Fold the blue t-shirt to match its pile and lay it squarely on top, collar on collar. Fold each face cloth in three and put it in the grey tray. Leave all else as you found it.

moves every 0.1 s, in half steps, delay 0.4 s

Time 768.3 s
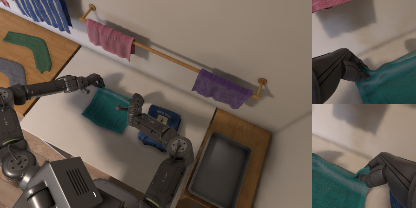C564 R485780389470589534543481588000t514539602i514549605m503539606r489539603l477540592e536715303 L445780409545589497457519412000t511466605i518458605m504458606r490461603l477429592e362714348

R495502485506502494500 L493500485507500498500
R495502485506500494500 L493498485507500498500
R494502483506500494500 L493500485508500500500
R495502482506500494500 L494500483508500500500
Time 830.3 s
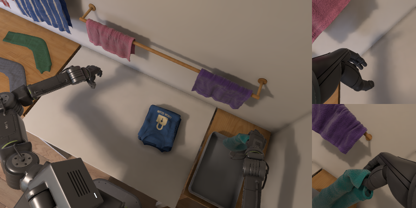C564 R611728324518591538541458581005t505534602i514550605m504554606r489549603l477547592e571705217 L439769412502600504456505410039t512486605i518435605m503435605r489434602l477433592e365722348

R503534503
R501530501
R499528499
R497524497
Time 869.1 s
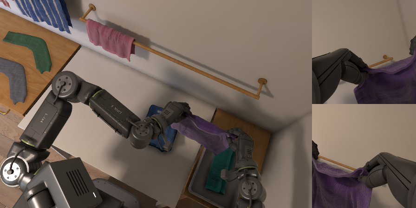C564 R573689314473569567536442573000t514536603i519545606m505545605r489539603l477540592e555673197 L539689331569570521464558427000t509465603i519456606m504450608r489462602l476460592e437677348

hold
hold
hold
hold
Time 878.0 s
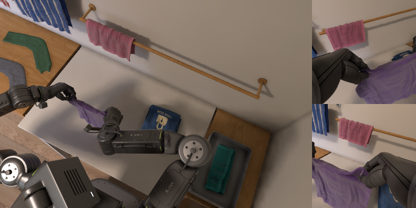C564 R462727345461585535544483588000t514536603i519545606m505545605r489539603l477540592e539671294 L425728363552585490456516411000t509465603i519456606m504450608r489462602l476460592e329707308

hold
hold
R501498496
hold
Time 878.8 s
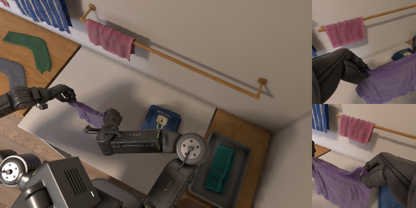C564 R461730345462586534544485589000t514536603i519545606m505545605r489539603l477540592e538672295 L424730362551585489456514411000t509465603i519456606m504450608r489462602l476460592e328708307

hold
hold
hold
hold
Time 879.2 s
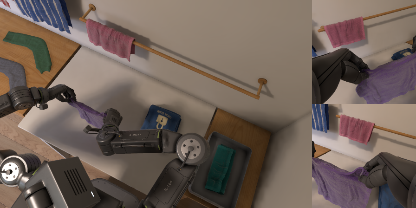C564 R461730345462586534544485589000t514536603i519545606m505545605r489539603l477540592e538672295 L424730362551585489456514411000t509465603i519456606m504450608r489462602l476460592e328708307

hold
hold
hold
hold
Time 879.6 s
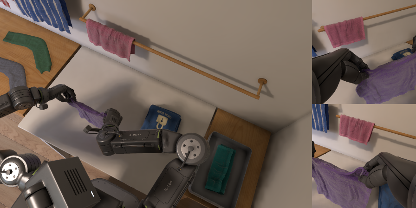C564 R461730345462586534544485589000t514536603i519545606m505545605r489539603l477540592e538672295 L424730362551585489456514411000t509465603i519456606m504450608r489462602l476460592e328708307

hold
hold
hold
hold
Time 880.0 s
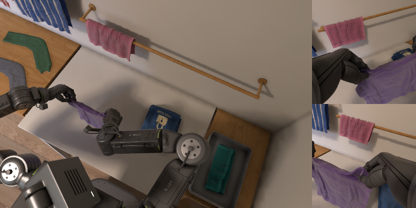C564 R461730345462586534544485589000t514536603i519545606m505545605r489539603l477540592e538672295 L424730362551585489456514411000t509465603i519456606m504450608r489462602l476460592e328708307

hold
hold
R503514500497500503500 L504508504499500501500
R506528506496500504500 L509516511497500503500
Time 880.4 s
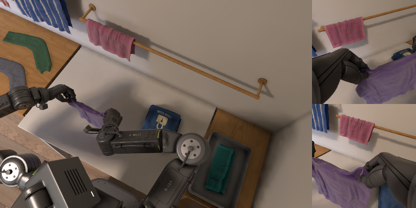C564 R461730345462586534544485589000t514536603i519545606m505545605r489539603l477540592e538672295 L424730362551585489456514411000t509465603i519456606m504450608r489462602l476460592e328708307

R509538511493500504500 L514522517
R510540515493500504500 L517524519497500503500
R512540517493498504500e509528505 L517524519497500503500
R510540518 L515526520496500504500
R510538518494500506500 L515526522
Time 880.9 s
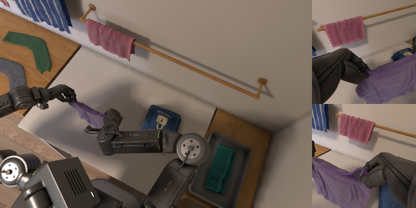C564 R461731345461586534544485589000t514536603i519545606m505545605r489539603l477540592e538673296 L425731363550586488456514411000t509465603i519456606m504450608r489462602l476460592e329707309

R512538520494500506500 L516526524497500503500
R513536521493500504500 L516528527497500503500
R515536522 L516528527497500503500
R515534525494500503500 L516528529497500503500
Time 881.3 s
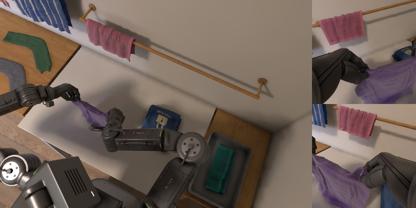C564 R463739349459586530543489589000t514536603i519545606m505545605r489539603l477540592e539678297 L427736367549586486456511411000t509465603i519456605m504451608r489462602l476460592e331706314

R516534527e504526504 L516530532
R516534529496500504500e502522504 L518530534497498500500
R518534531 L519530535496498502500
R519532532496500504500 L521532536
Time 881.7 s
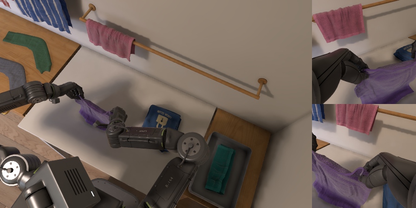C564 R465745352458586528544492590000t514537603i519545606m505545605r489539603l477540592e541683298 L430741371548586484455508411000t509465603i519457605m504451608r489462602l476460592e333704320

R518532534 L522532538497500503500
R519532535494500503500 L521532539
R519532535 L521532539499500501500e538492542
R521530536496502504500 L521532539499500501500e539492540
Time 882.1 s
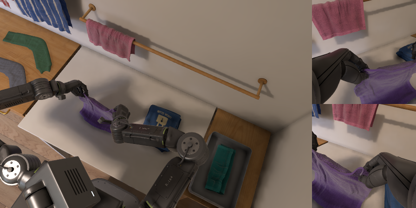C564 R468751358457586526544494590000t514537603i519545606m505545605r489539603l477540592e541687299 L433746377547586483456506411000t509465603i519457605m504451608r489462602l476460592e337703326

R519532535496502504500 L521532539497500503500e538494542
R519532535 L521532539e538498539
R519532535497500503500 L521532539497500503500e540500539
R518532534496500504500 L519534538e540502536
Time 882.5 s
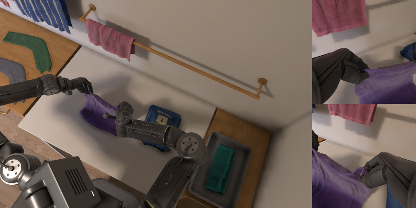C564 R471757365456587524543497590000t514537603i519545606m505545605r489539603l477540592e541691300 L437753385546587481456503410000t509465603i519457605m504451608r489462602l476460592e343702334

R518532534 L519534535499498501500e543502536
R518532531496500502500 L519534535500498503500
R518532531e493538507 L519532535
R516534532497500497500e490542510 L519534535502500504500
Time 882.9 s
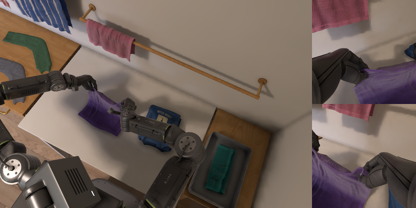C564 R474763372456587523544499590000t514537603i519545606m505545605r489539603l477540592e540694301 L440759392545587479455501411000t508465603i519457605m504451608r489462602l476460592e349701341

R516536532e486538512 L519534535503500506500
R518536534497500497500 L519536535
R516536532497502497500e483538509 L518536534503500506500
R516534532497502497500e483546509 L518536534
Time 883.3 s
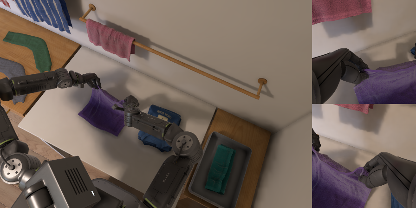C564 R477768378456587521543500590000t514537603i519545606m505545605r489539603l477540592e539698302 L444766399544587478456500410000t508465603i519457605m504451608r489462602l476460592e356701346

R516534529497502497500e480540509 L518534531503500506500
R518534528 L518532531
R515532528499500499500 L516532529504498504500
R515532525497500497500 L515532528504498504500
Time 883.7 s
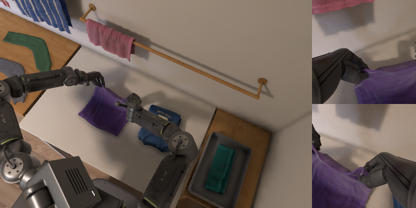C564 R480774384458588520543501590000t514537603i519545606m505545605r489539603l477540592e536703304 L447772405542588479455499410000t508465603i519457605m504451608r489462602l476460592e363704351

R513528524 L515528525504500504500
R513526521497502497500 L513526524503500506500
R510524518 L513524521
R510522518499502499500e477534506 L512520520
